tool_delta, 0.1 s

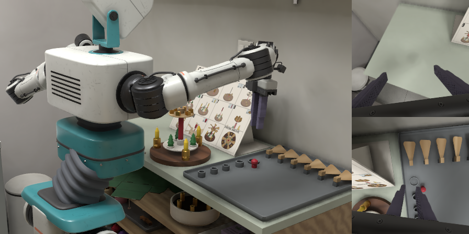R 293 476 1578, -4 100 0, 37 1 -93, 28. L -286 460 1931, 24 87 44, 88 0 -48, 128. Base. Camera 618, 1 28 96, 100 -2 0

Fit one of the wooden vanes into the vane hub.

R540524515499501486500 L500500500 B500500500
